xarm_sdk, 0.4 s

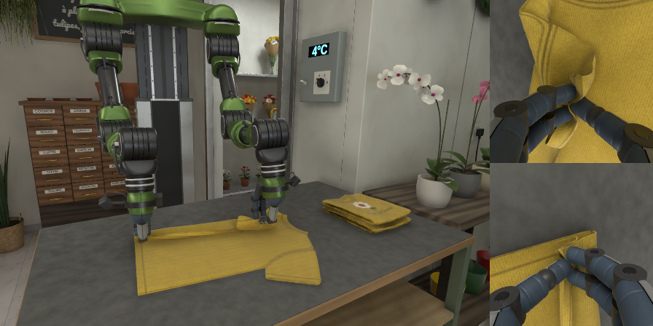R 581 -139 836, -49 -1 -87, -87 3 49, 0, tips 0 -9 145, 12 4 147, -12 2 147. L 626 164 853, -49 -1 -87, 87 9 -48, 0, tips 0 8 145, 12 -4 147, -12 -5 147. Base. Camera 1301 -146 1166, -91 35 -22, 36 93 1
right.set_servo_cartesian([580.8, -138.7, 835.9, 150.7, -1.0, -91.2])
right.set_gripper_position(0)
right.move_thumb(0.0, -8.5, 145.3)
right.move_index(11.5, 3.8, 147.4)
right.move_middle(-11.5, 2.4, 146.6)
left.set_servo_cartesian([626.5, 164.1, 852.7, -151.0, -2.2, 94.5])
left.set_gripper_position(0)
left.move_thumb(0.0, 8.5, 144.8)
left.move_index(11.5, -4.0, 146.6)
left.move_middle(-11.5, -4.7, 146.7)
base.move(0.0, 0.0, 0.0)

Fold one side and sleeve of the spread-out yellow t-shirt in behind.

right.set_servo_cartesian([566.5, -138.6, 845.4, 154.7, -0.8, -91.2])
right.move_thumb(0.0, 8.4, 136.8)
right.move_index(11.5, -10.3, 140.7)
right.move_middle(-11.5, -10.8, 140.2)
left.set_servo_cartesian([598.2, 164.0, 879.7, -154.9, -2.4, 95.9])
left.move_thumb(0.0, -6.9, 137.7)
left.move_index(11.5, 8.7, 140.2)
left.move_middle(-11.5, 8.2, 140.0)
